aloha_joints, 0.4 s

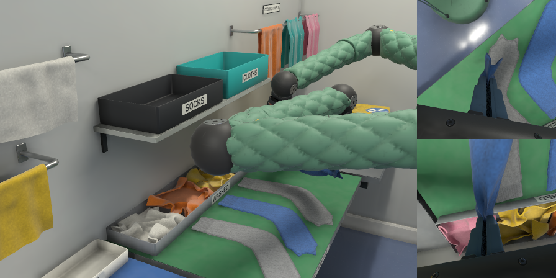R joints 99 51 -107 120 75 -73 71, 719 -202 160, 26 0 -97, -1 100 -1, 4. L joints 84 23 -92 133 83 -91 59, 450 -67 158, 0 0 -100, 79 62 0, 3. Torso joints 651. Base. Camera 206 1148 684, 46 -82 -34, -88 -48 -1
[1.470, 0.395, -1.599, 2.326, 1.445, -1.584, 1.026, 0.03, 1.732, 0.885, -1.874, 2.089, 1.304, -1.277, 1.240, 0.03, 0.651, 0.000, 0.000, 0.000]

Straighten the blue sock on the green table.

[1.465, 0.530, -1.609, 2.433, 1.434, -1.581, 0.998, 0.04, 1.716, 0.779, -1.857, 2.105, 1.291, -1.302, 1.361, 0.04, 0.650, 0.000, 0.000, 0.000]
